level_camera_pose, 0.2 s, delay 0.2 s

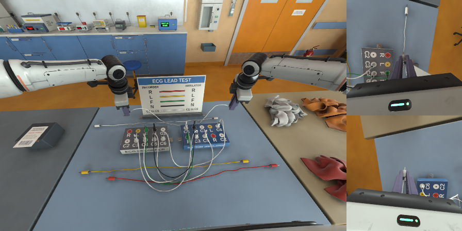R 315 410 467, 14 96 26, -14 28 -95, 11. L -237 409 422, -17 96 21, -29 -25 92, 12. Base. Head -4 46. Camera 536, 0 72 70, 100 0 0
R579602367514596526486528405011 L441602356483596521471475592012 B500500500 E500500

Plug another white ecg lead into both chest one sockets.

R566598366492593536468531411000 L455598357504595532455472585000
